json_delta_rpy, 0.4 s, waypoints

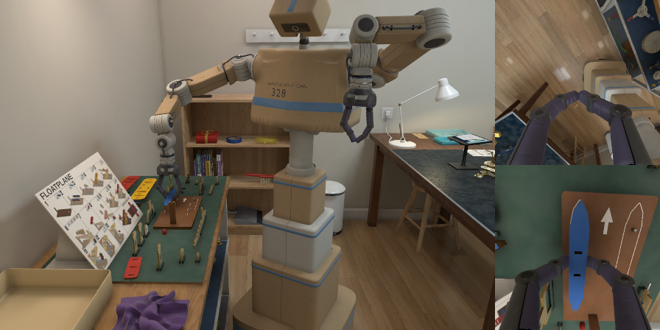R 384 -413 61, 0 1 -100, -50 86 1, 17, tips 0 -17 145, 0 17 146. L 347 321 393, 0 0 -100, 0 -100 0, 0, tips 0 9 145, 0 -5 146. Base. Camera 1439 612 667, -81 -50 -31, -52 85 -1

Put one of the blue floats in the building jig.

{"right": {"position": {"x": -2.4, "y": -1.8, "z": -17.4}, "rotation": {"roll": 0.5, "pitch": -0.4, "yaw": 0.1}, "grip": 0.02, "thumb": {"thumb_x": 0.0, "thumb_y": 29.3, "thumb_z": -16.0}, "index": {"index_x": 0.0, "index_y": -42.6, "index_z": -27.5}}, "left": {"position": {"x": 0.3, "y": 0.2, "z": -0.3}, "thumb": {"thumb_x": 0.0, "thumb_y": -1.0, "thumb_z": -1.0}, "index": {"index_x": 0.0, "index_y": 3.1, "index_z": -1.0}}, "base": {"forward": 0.1, "left": 0.0, "turn_left": 0.0}}
